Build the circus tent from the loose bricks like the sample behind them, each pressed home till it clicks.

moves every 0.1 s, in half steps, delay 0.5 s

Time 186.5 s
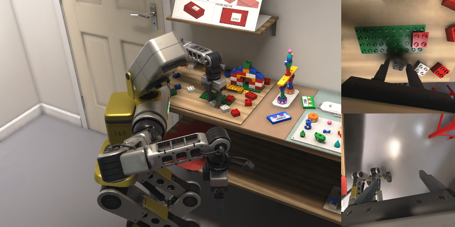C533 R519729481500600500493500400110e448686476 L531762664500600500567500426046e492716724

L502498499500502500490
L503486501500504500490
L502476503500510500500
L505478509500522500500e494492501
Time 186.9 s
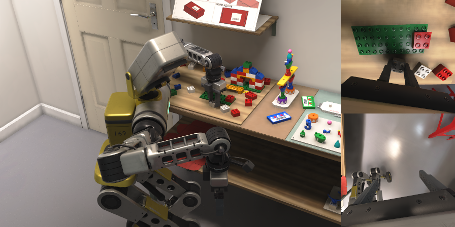C533 R519729481500600500493500400110e448686476 L531762664500600500567500426031e491716724

L511488510500534500500e497494502
L513494513500546500500e496496500
L515496517500554500500
L516496518500556500500
L516498518500558500500
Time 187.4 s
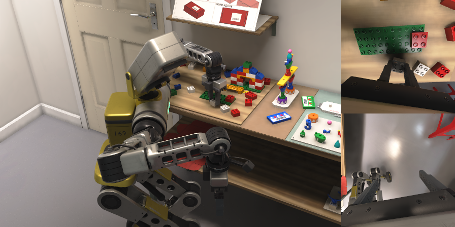C533 R519729481500600500493500400110e448686476 L531759665500600500562500422031e491715724

L516496518500558500500
L516496518500558500500
L516498518500558500500
L516498518499556498500
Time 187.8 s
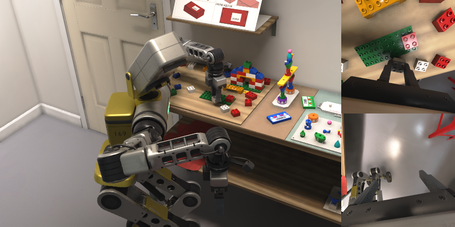C533 R519729481500600500493500400110e448686476 L534758668500600500531500405031e491715724

L517498516499552498500
L515502512502546499500
L511506507502534499500
L509508504500522500500
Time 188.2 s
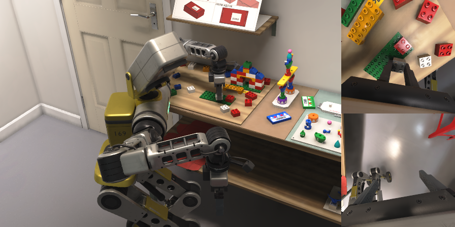C533 R519729481500600500493500400110e448686476 L538757673499600500481500402031e490715724

L506506501
L500504500
L500502500500500500500
L500500500
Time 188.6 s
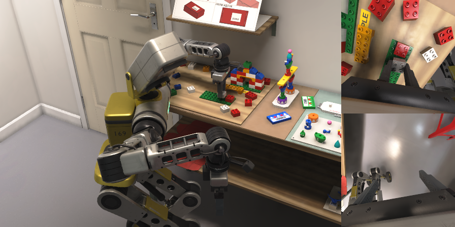C533 R519729481500600500493500400110e448686476 L541757675500600500452500412031e490716724

hold
hold
hold
L500508500
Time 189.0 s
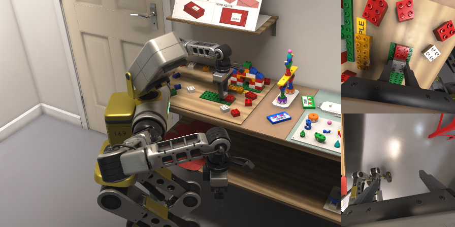C533 R519729481500600500493500400110e448686476 L542758676500600500446500416031e490716724

L502514499
L503512498
L505506497
L503508498
L500508500
L500506500
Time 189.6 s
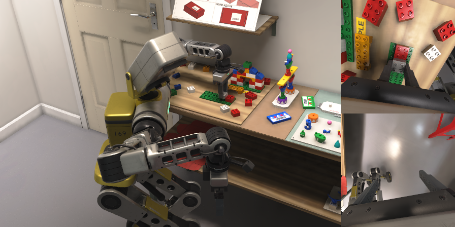C533 R519729481500600500493500400110e448686476 L542759675500600500446500416031e490716724

L500504500500502500510
hold
L500502500
hold
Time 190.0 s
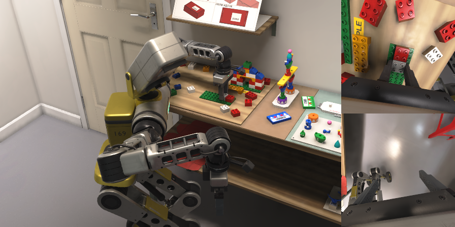C533 R519729481500600500493500400110e448686476 L543760675500600500446500416031e491716724

L500494500
L500476500
L500458500
L500468500
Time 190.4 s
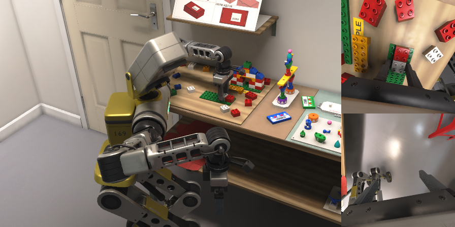C533 R519729481500600500493500400110e448686476 L543761675500600500445500416041e491716724

hold
hold
L500500500500500500460
hold
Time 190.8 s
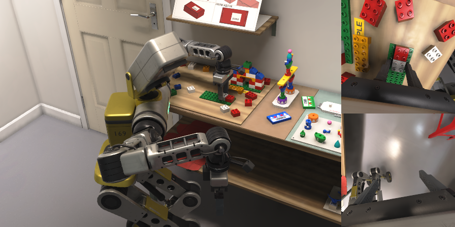C533 R519729481500600500493500400110e448686476 L543757675500600500445500416041e491715724

hold
hold
L500502500
L500512500
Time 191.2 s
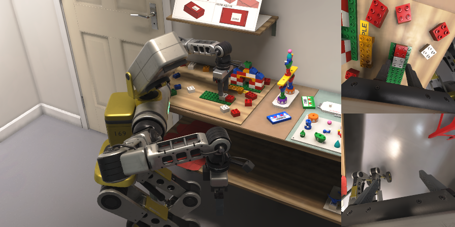C533 R519729481500600500493500400110e448686476 L543754675500600500445500416040e492715724

L500522500
L500526500
L500526500
L500526500
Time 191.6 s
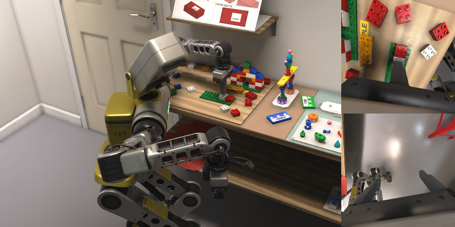C533 R519729481500600500493500400110e448686476 L543755675500600500445500416000e492715724

L500522500
L500508500
L500492500
L500488500
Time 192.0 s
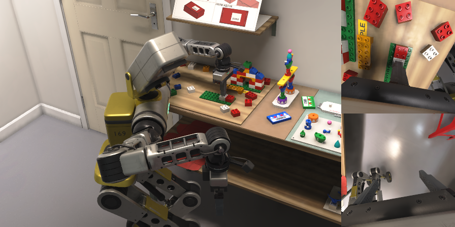C533 R518729481500600500493500400110e448686476 L543757675501600500445501416000e491716724

hold
hold
hold
L499496522500510500540
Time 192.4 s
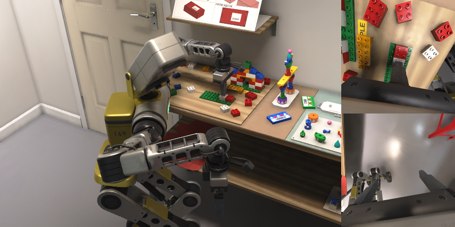C533 R519729481500600500493500400110e448686476 L543756675500600500445500416000e492716724

L499492548500524500540
L499492574500538500535
L498494593501548502500
L499500602501552502500
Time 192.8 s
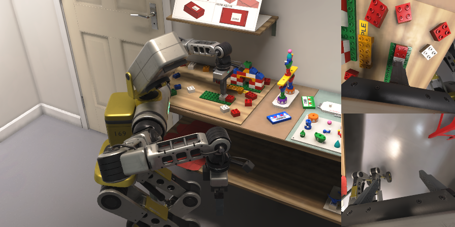C533 R519729481500600500493500400110e448686476 L543755676500600500444500417000e492715724

L500504603501552502500
L501504593500548500500
L506504581502542499500
L517504569502536499500
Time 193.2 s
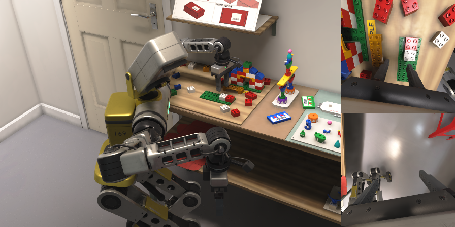C533 R519729481500600500493500400110e448686476 L542753693499600500422500437047e483717726

L531502558500532500500
L543500544500530500500
L552500531502530499500
L570502525504538500500
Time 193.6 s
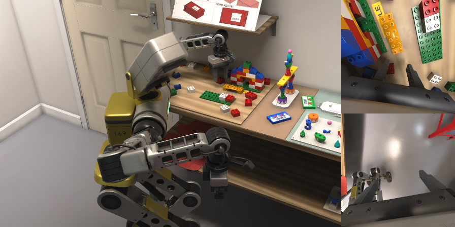C533 R519729481500600500493500400110e448686476 L543754711499600500407499464047e476718727

Re500500500 L586502522504544500500e577480480
L585502516504542500500
L575498510503536498500
L562502494502526499500
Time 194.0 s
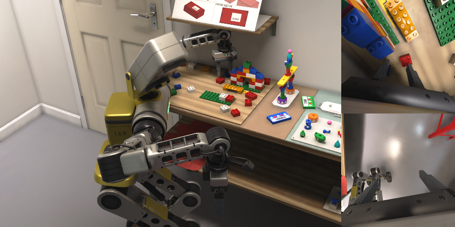C533 R519729481500600500493500400110e448686476 L552754721499600500401499487047e482717726

L561502477502516499500
L569500460500512500500
L580500446497512499500
L582500442497512499500
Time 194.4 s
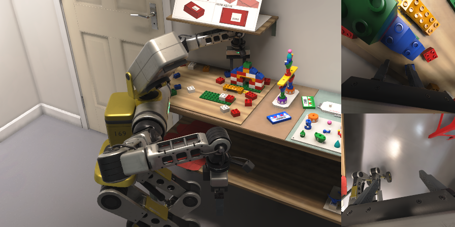C533 R519729481500600500493500400110e448686476 L571755725500600503402499520047e499714721

L576500448497512499500
L560498460498510501500
L540500473
L518500487500502500500
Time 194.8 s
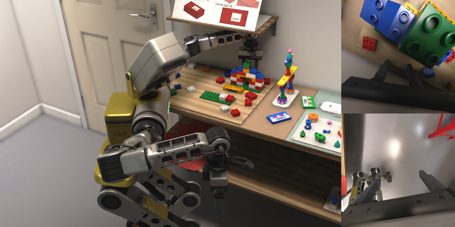C533 R519729481500600500493500400110e448686476 L585755717500600502404499528047e513712713

hold
hold
hold
hold
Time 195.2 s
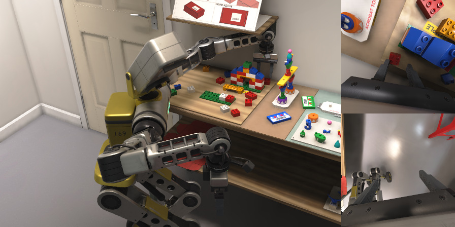C533 R519729481500600500493500400110e448686476 L598755707499600500406499535047e527711700

L501516502
L502532499
L502536499
L500528500
L500516500
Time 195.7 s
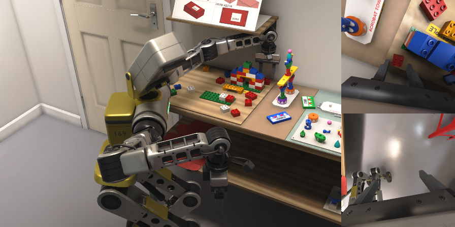C533 R519729481500600500493500400110e448686476 L598755707499600500406499535047e528710699

L500508500499500498460
L500502500500500500460
L498500501500500500460
L500500500500500500490
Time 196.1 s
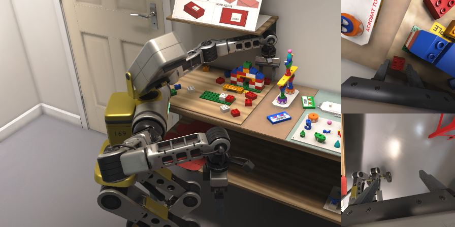C533 R519729481500600500493500400110e448686476 L599762707499600500406499535047e527713700

L499496503500500500490
L491484508502496499490
L476470517502488499500
L454468536504478500500
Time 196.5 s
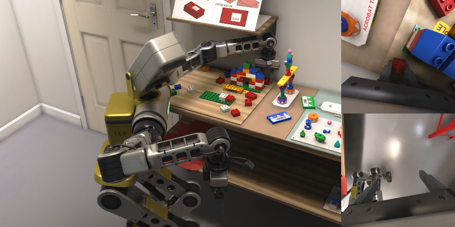C533 R519729481500600500493500400110e448686476 L599763707500600500406499535031e527714701

L433474551506466499500
L416484554506454499500
L407488548507448500500
L404494543507444503500
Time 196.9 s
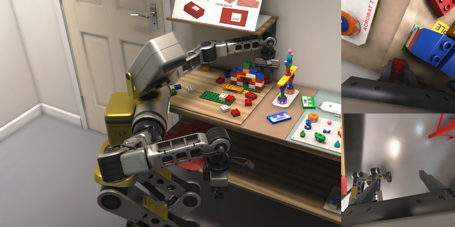C533 R519729481500600500493500400110e448686476 L597760709500600501406500533031e524713704

L402496535504442502500
L402498516503440501500
L402498490500442500500
L411498459494448499500
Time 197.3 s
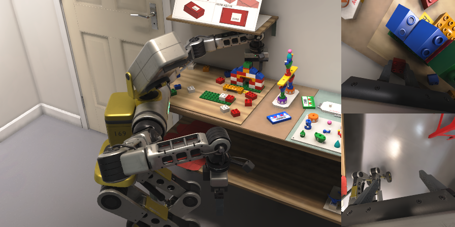C533 R519729481500600500493500400110e448686476 L579755720500600507400500499031e508713717

L422498435492454498500
L429498424493460497500
L430500421493462497500
L430504421493468497500
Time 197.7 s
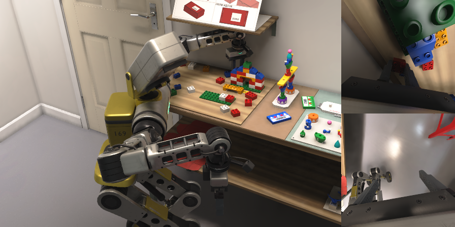C533 R519729481500600500493500400110e448686476 L560754724497600508408500461031e489716725

Re500500500 L432506420493474497500e458516500
L436510422494478499500
L442512430497480499500
L458516448498486501500
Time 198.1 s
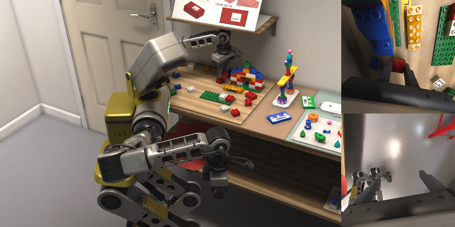C533 R519729481500600500493500400110e448686476 L540754709498600503429501430031e475719727

L475516466498494501500
L488510484498498501500
hold
hold
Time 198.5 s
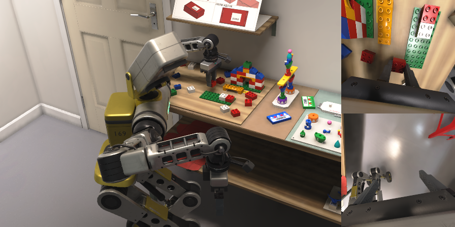C533 R519729481500600500493500400110e448686476 L527756694500600500441500419031e466722727

hold
hold
hold
hold
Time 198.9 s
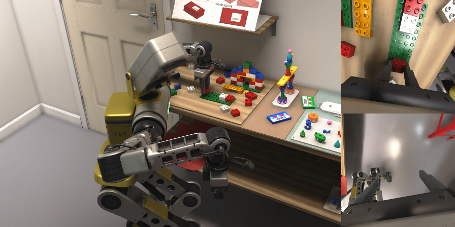C533 R519729481500600500493500400110e448686476 L522758688500600500445500416031e465722727

L502504499
L503508501
L501510502
L500508500
L497506499
L497504502
L498506501
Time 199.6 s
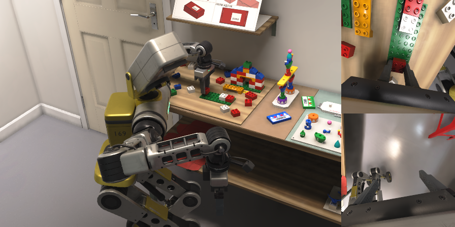C533 R519729481500600500493500400110e448686476 L523759688500600500445500416031e465722727

L500508500
L500506500
L500502500500500500510
hold
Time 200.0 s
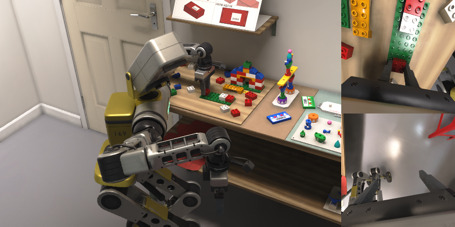C533 R519729481500600500493500400110e448686476 L522760688500600500445500416031e464722727

hold
hold
L500496500
L500474500
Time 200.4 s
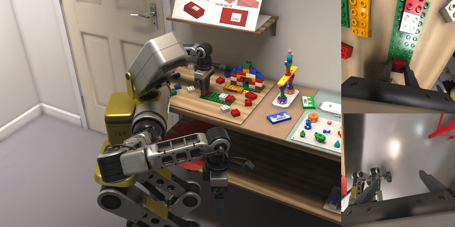C533 R519729481500600500493500400110e448686476 L522761688500600500445500416041e464722727

L502456499
L502468499
hold
hold
L500500500500500500460
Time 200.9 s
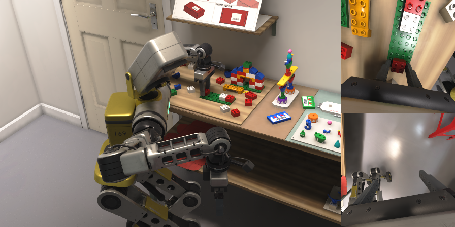C533 R519729481500600500493500400110e448686476 L522760688500600500445500416041e464722727

hold
hold
hold
L500502500
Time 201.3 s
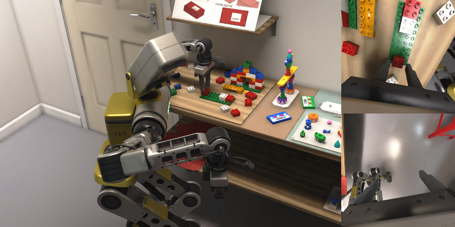C533 R519729481500600500493500400110e448686476 L523754688500600500445500416041e466721727

L500512500
L500522500
L500526500
L500526500
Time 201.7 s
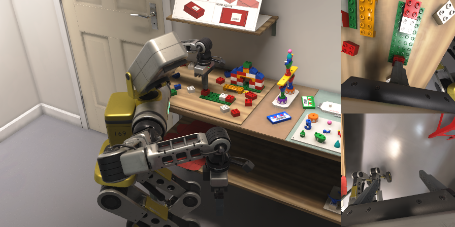C533 R519729481500600500493500400110e448686476 L523754688500600500445500416000e466721727

L500526500
L500522500
L500506500
L500492500
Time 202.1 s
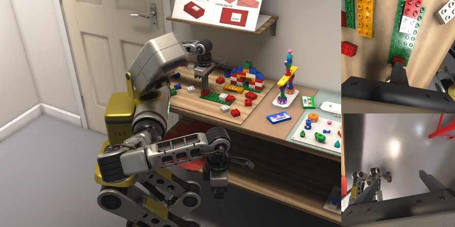C533 R519729481500600500493500400110e448686476 L523757688500600500445500416000e465721727

L500488500
hold
hold
hold
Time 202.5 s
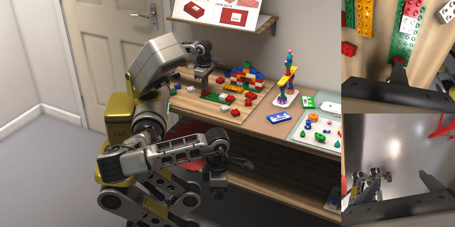C533 R519730481500600500493500400110e448686476 L523757688500600500445500416000e465721727

L505496492500510500500
L511490484500522500500
L518486472500534500500
L522482463500544500500
